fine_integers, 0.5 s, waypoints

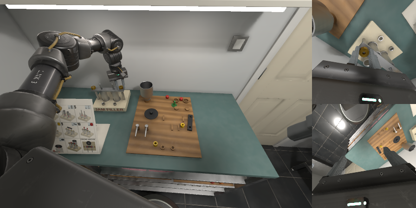R 266 -183 488, 11 16 -98, 20 96 18, 110. L 618 467 158, -1 0 -100, -73 69 1, 27. Base. Head 21 46. Camera 125 29 645, 64 25 -72, 36 -93 0
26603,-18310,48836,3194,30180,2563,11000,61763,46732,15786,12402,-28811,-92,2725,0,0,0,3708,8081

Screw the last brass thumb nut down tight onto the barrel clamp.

26610,-18310,48836,3193,30181,2566,11000,61766,46725,15783,1880,-31331,-104,1704,1,-2,0,3686,8074
